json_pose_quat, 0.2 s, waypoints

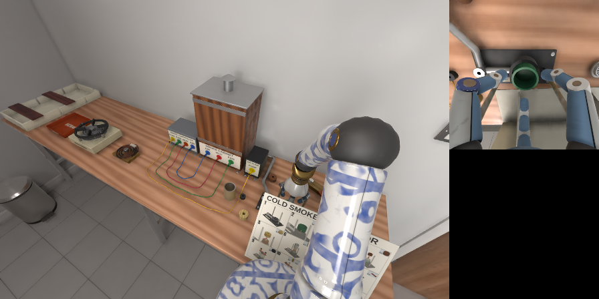R 478 -96 892, -1 -1 -100, -82 -58 1, 65, tips 0 -40 147, 35 20 146, -35 20 147. Base. Camera 23 156 1609, 73 4 -69, 6 -100 0
{"arm": {"position": [0.478, -0.096, 0.892], "rotation": [0.006, 0.887, -0.461, -0.002], "gripper": 0.065, "thumb": [0.000, -0.040, 0.147], "index": [0.035, 0.020, 0.146], "middle": [-0.035, 0.020, 0.147]}, "base": [0.000, 0.000, 0.000]}

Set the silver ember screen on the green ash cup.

{"arm": {"position": [0.478, -0.096, 0.940], "rotation": [0.006, 0.887, -0.461, -0.003], "gripper": 0.064, "index": [0.034, 0.020, 0.146], "middle": [-0.034, 0.020, 0.147]}}
